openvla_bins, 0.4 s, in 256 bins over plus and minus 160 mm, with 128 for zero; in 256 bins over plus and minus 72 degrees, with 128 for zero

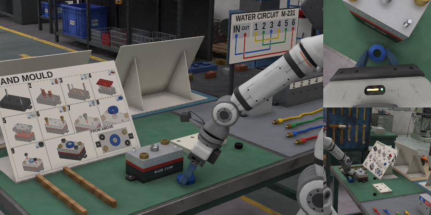R 70 188 1439, -45 80 39, 31 -28 91, 52. Base. Camera 624, 1 -95 -30

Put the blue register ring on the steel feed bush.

128 121 126 128 128 128 95 128 128 128
